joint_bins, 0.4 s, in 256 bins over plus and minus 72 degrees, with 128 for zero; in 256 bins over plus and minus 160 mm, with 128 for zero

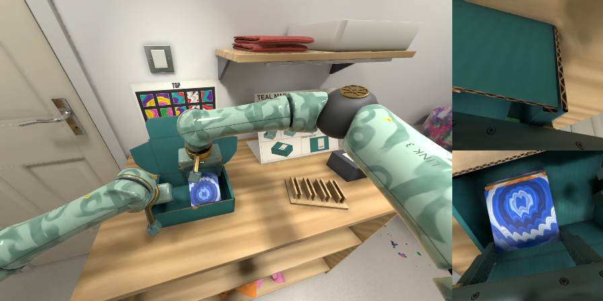R joints 118 16 -105 91 115 -90 104, 578 -39 88, 25 -1 -97, 3 100 -1, 95. L joints 78 32 -73 114 74 -111 107, 571 108 22, 53 -2 -85, 3 100 0, 9. Torso joints 198. Base. Head -15 36. Camera 215 -23 446, 78 -21 -59, -26 -97 0

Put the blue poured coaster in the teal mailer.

120 126 126 123 119 133 125 213 128 128 128 128 128 128 128 18 128 128 128 128 128 128
